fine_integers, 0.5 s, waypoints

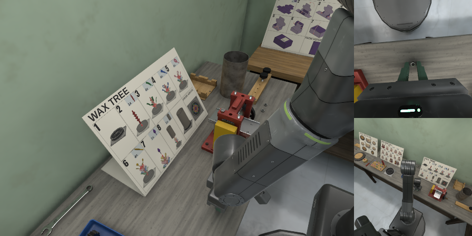R 394 70 20, 0 0 -100, 0 100 0, 20. Camera 327 355 626, 42 -59 -69, -84 -54 -5
39352,7023,1981,33,-31384,17,2003

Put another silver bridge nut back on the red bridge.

39329,7045,1263,31,-31391,11,703
